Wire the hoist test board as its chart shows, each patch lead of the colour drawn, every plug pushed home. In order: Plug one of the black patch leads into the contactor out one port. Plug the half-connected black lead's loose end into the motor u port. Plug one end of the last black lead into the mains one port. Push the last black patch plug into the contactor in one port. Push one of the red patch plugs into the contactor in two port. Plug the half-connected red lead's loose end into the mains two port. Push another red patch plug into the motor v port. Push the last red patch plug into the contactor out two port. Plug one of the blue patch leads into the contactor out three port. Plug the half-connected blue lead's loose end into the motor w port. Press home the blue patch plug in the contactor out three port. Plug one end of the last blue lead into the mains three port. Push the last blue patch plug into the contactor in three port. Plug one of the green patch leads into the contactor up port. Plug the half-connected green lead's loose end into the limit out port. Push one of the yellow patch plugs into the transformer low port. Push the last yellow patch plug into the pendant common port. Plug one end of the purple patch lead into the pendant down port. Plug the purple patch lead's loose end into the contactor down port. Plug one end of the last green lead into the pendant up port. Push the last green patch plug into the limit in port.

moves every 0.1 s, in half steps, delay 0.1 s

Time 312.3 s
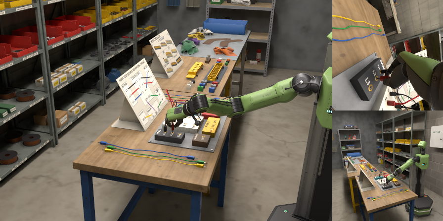C524 R512704669494582557400491503001t514536624i516559626m507545563r490543556e588689692

R500504498500500500500
R502504498
hold
hold
hold
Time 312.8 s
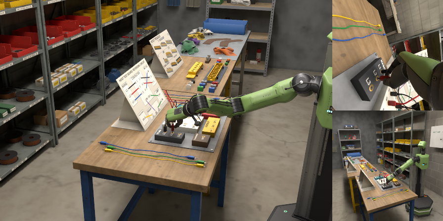C524 R512704669494582557400491503001t514536624i516559626m507545563r490543556e588689692

R500502500
Rt502513496i502486495
R502506498504494496500t502515495i502484494
R502510498508490494500
R502514500508492494500t502517494i503483493
R500514500t503520493i504480492
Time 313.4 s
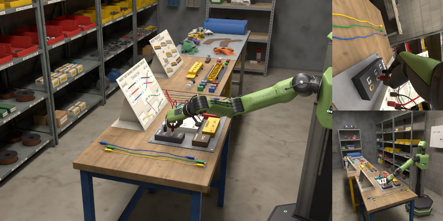C524 R512705669493580559400493498001t514536624i516558626m507545563r490543556e588689692

R500516500t503523491i504477490
R502514500t504526489i505474488
Rt504528487i503471485
Rt505531485i504468483
hold
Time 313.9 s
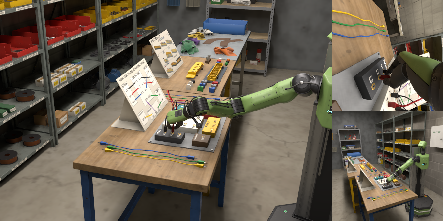C524 R512707669493580560400493497000t513537624i516558625m507545563r490543556e589690692

hold
hold
hold
R498506500
R498504500500500498500
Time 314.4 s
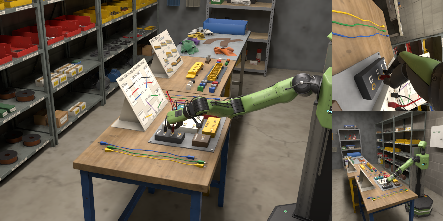C524 R512706669493580560400493497000t514537624i516558626m507545563r490543556e589690692

R498508500
R502514500
R504516498
R502520498
R500520502
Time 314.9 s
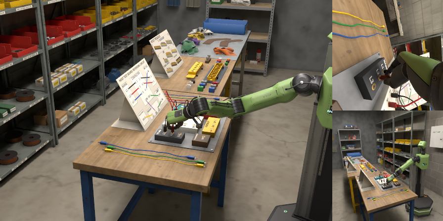C524 R512707669493580560400493497000t513537624i516558626m507545563r490543556e589690692

R500520504502502496500
hold
R500516500
hold
hold
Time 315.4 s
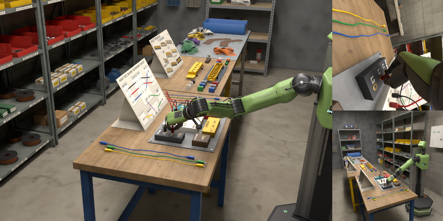C524 R512708669493580560400494497000t513538624i516559626m507545563r490543556e589690692

R500506500500500498500
R498500500500500500500t506529487i506468484
Rt504521491i504476489m500500502r500499502
R500500502t503504498i501494497m499499505r500497506
Rt502492501i500506500m499497508r500498506
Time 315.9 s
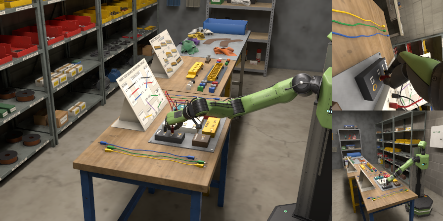C524 R512708669493580560400493497000t513536624i516559625m507545565r490542558e589690692

Rt502490501i499508500m499499509r500497507
R500500500t501490501i498509500m500500506r500499506
Rt500495500i499505500
Rt500499500i500501500m500500502
R500498498m500500501
